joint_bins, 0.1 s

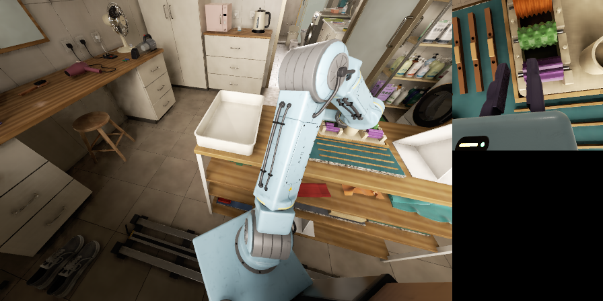R joints 30 27 -55 112 79 54 62, 306 -510 91, 59 -50 -64, -64 -76 0, 24. Torso joints 327. Base. Camera 11 151 493, 60 -28 -75, -43 -91 0

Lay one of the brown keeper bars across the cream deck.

115 124 127 136 138 116 128 83 128 128 128 128
